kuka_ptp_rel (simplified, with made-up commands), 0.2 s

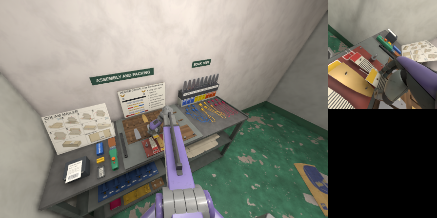R joints 38 84 93 37 -98 -111, 527 -232 874, 4 3 -100, 29 96 4, 38, tips 15 20 122, 24 73 123, 6 73 123, -8 30 70, -17 31 62. Torso joints 626. Base. Camera 20 113 1618, 59 -52 -62, -66 -75 0

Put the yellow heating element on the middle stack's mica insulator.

PTP_REL {A1 2.61, A2 -0.21, A3 -31.0, A4 -0.75, A5 -1.34, A6 -2.47}
GRIP(23.3)
